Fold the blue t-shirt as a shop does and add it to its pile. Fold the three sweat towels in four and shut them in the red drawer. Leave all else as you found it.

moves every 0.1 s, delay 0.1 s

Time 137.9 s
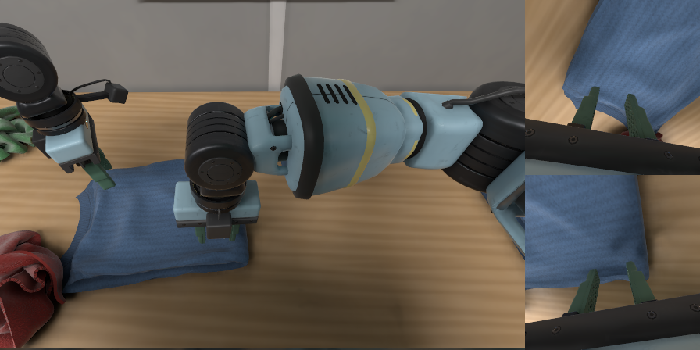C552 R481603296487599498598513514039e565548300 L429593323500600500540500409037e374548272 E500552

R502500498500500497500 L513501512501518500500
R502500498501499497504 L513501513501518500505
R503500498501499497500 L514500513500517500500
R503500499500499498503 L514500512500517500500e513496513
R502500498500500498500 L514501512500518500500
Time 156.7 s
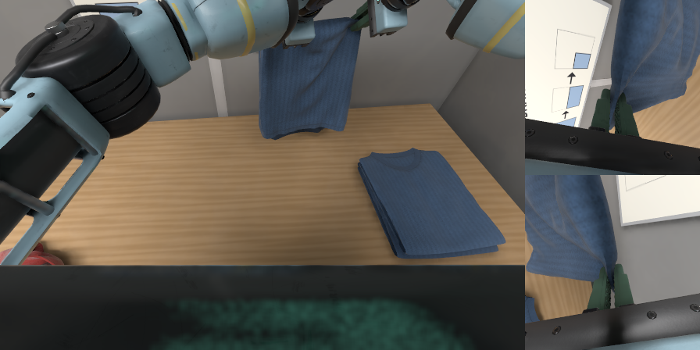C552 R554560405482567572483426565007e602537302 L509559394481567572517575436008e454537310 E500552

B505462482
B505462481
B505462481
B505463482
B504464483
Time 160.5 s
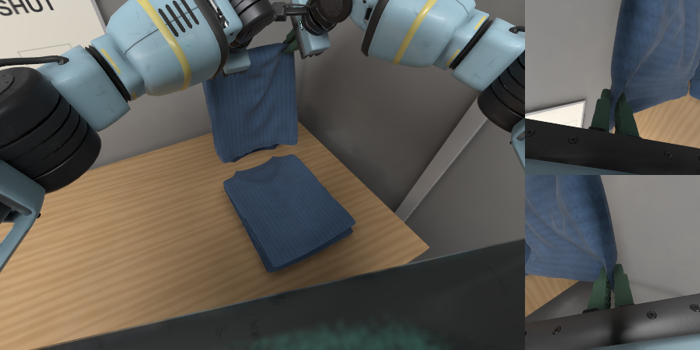C548 R517564413467567567470426560007e587540321 L475564393467567567530575440008e442540299 E488548

R500516502 L500516502
R502515497499500500500 L502514497499500500500
R505512491 L504511491
R507509486499500500500 L507510486499500499500
R509508484499500499500 L508509483499500499500
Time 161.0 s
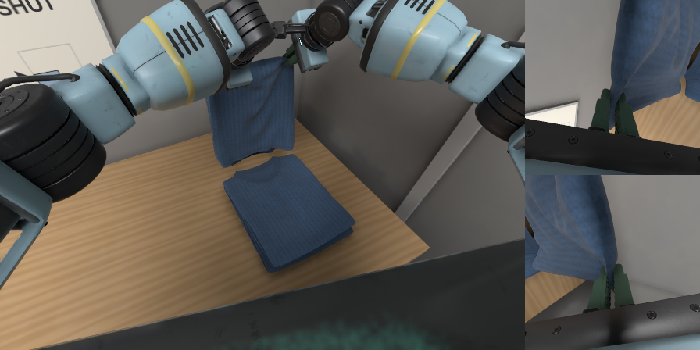C548 R518572410467568566470427561007e590544320 L477571390467568566530573439008e441544300 E488548

R509506482499500499500 L508506482498500499500
R509505482 L509505482
R509504482498500500500 L510504482
R509504481498499499500 L509504481499500500500
R509504481e516497492 L508504482498500500500
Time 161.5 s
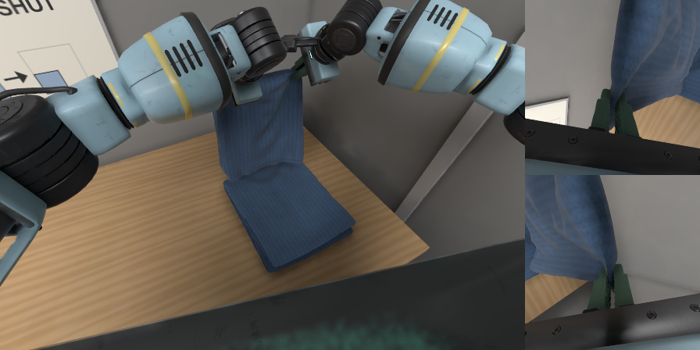C548 R523575401468570564469429563007e599545316 L482574380468570564531572438008e437547300 E488548

R509506483 L508506483
R508507484499500500500 L509508483
R508511484 L508511483e497504500
R508511484 L508511484
R508511484 L508511485
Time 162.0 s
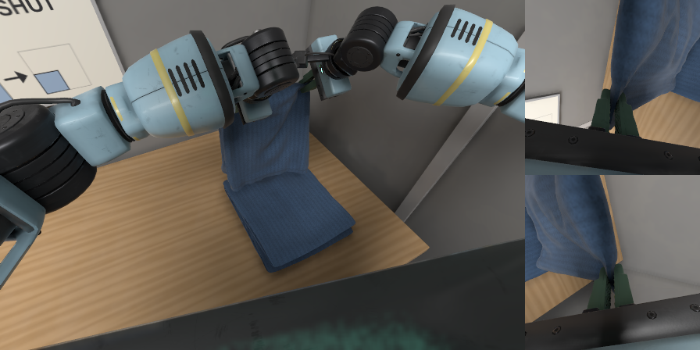C548 R527579392468571563468429563007e607546312 L486579371468570564531571437008e436549300 E488548

R507511485 L508511485500500499500
R506510488 L506509487
R505506492 L503507491
R502503495 L502503496
hold
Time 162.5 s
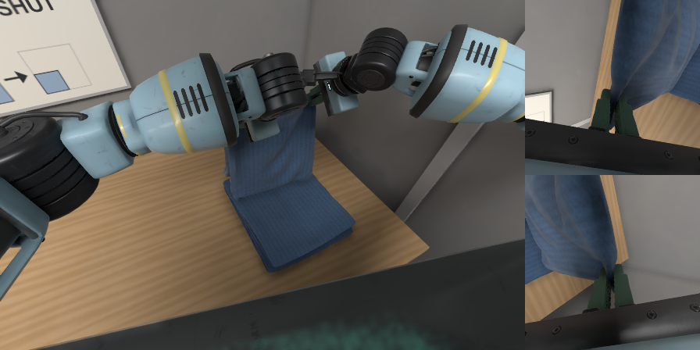C548 R530584386468571563468429563007e612548308 L489583365469571564531571437008e436552300 E488548

L500500500
hold
hold
hold
hold
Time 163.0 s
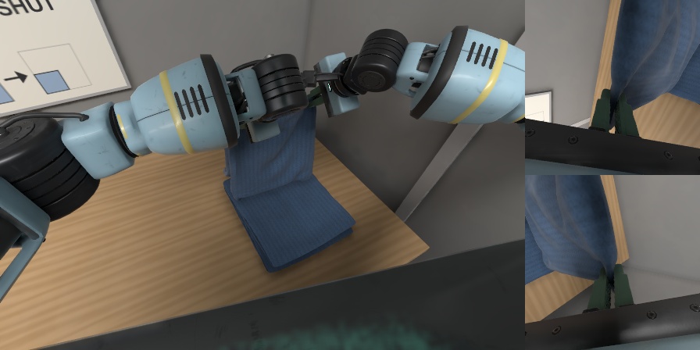C548 R530584386468571563468429563007e612548308 L489583365469571564531571437008e436552300 E488548

hold
hold
hold
R498496503 L499496503
R497491507501500500500 L497491507501500501500
R495486511502500501500 L495486511
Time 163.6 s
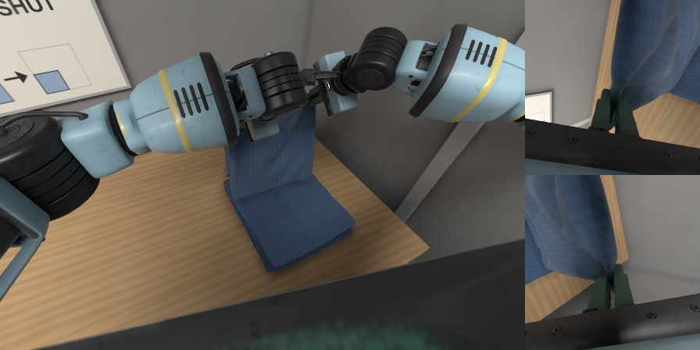C548 R529582387468571563468429563007e611547309 L488581367468570564531571437008e436551300 E488548

R493483513 L493483514502500501500
R492481515502501501500 L493481515
R493481515 L492481515502500501500
R492482515502500501500 L492482515502500501500
R492482515 L493482515503500501500
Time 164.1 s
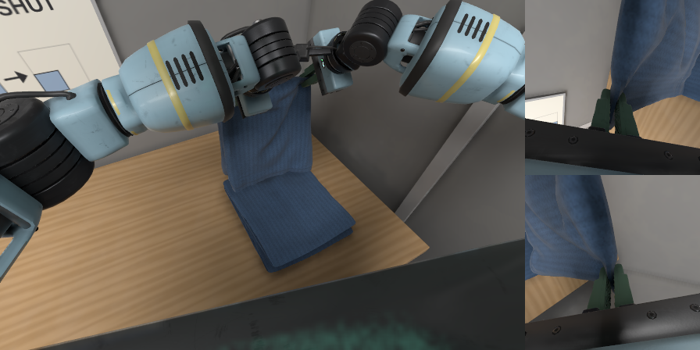C548 R526572395467568566470427561007e605544313 L484572375467568565530573439008e436546300 E488548

R492485517503500502500 L492484517503500501500
R491488519504500502500 L491488519504500502500
R490492520505500502500e487497507 L490491521505500503500
R489492521506500503500 L489492521506500503500
R489493522506500503500 L489493522506500502500
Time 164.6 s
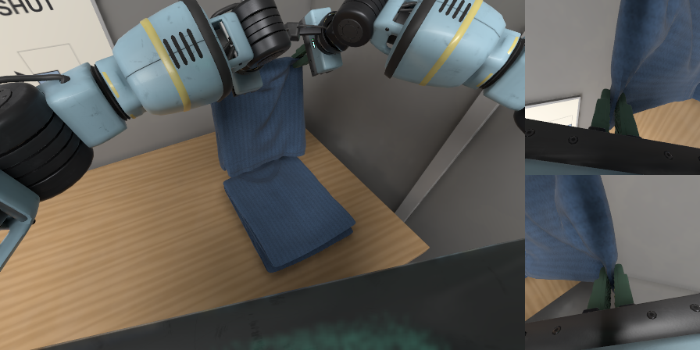C548 R521566405465562570472422556007e598543317 L479565385465562570528578444008e438543300 E488548

R489493522505500503500 L489494522505500503500
R489495522505500503500 L489495522505500503500
R490497522506500503500 L490497521506500503500
R490501521506500503500 L490501521506500503500e505499500
R489504520506501503500 L490505520506500503500e506502500
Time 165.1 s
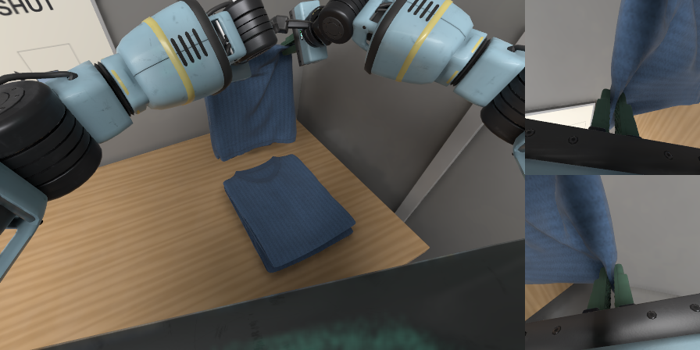C548 R515564417462553576476415548007e589545320 L473564397462553576524585452008e442542300 E488548

R489508520506501503500 L490507520506501503500e507506499
R490509520506500503500 L491508519507501503500e508508499
R492512517506500503500 L492512517506500503500e508510500
R494515513505500503500 L494516513505500502500e507512500
R497517507 L497517507e504511500
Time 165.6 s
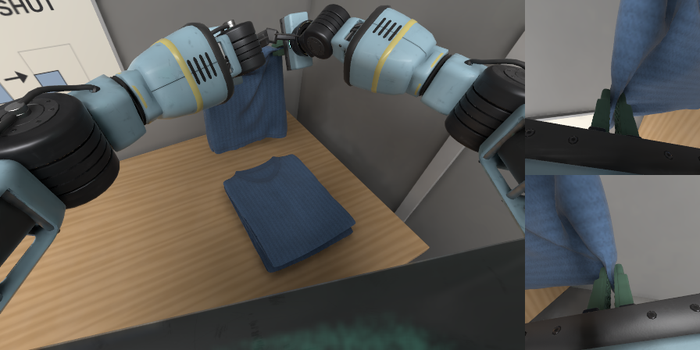C548 R510571427460544580481410539007e581551323 L469570406460544580519590461008e446547299 E488548

R500515502 L499516501
R503522494499500499500 L502522494499500500500
R505521490498500498500 L505522490497500499500
R508518487496500498500 L507517486496500498500
R508516483495500498500 L508516483495500497500
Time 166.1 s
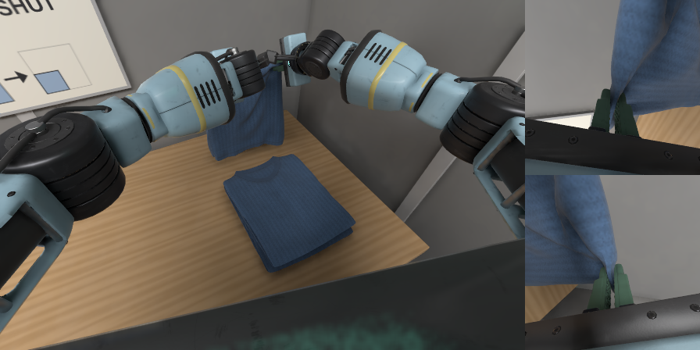C548 R511581424460546579479411541007e583555322 L470580403461546580520589458008e444552299 E488548

R509513481495500497500 L509513481495500497500
R510510479495500497500 L510509480495499497500
R511506478495500497500 L511506478494500498500
R511504478495500497500 L510504478494500498500
R509502483495500498500 L508503482496500498500
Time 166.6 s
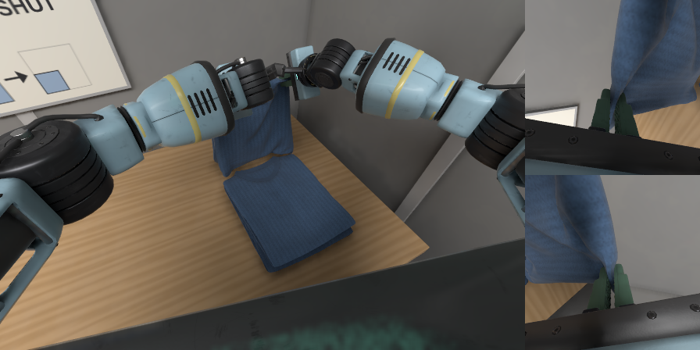C548 R517586413463556575475417550007e593555319 L475585392463556574525583450008e439554300 E488548

R506501488e510493497 L506502487497500498500
R503501493498500499500e505495499 L503501494
hold
hold
hold
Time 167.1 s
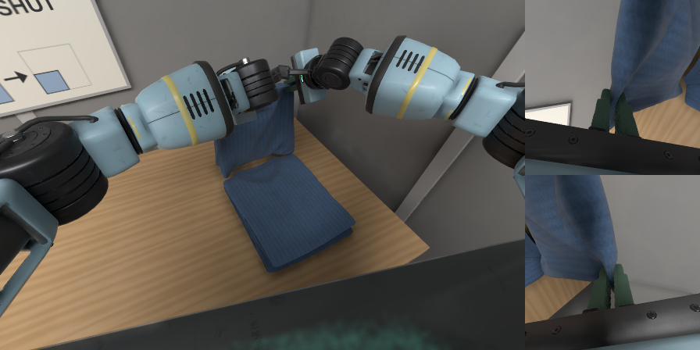C548 R519586409464559572474419553007e596553318 L477585389464559573526581447008e438554299 E488548

hold
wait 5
R502500496 L502500496499500500500
R504500492499500500500 L504501491e498497500
R507500487498500499500 L506500486498499499500
R508500483498500499500 L508500484
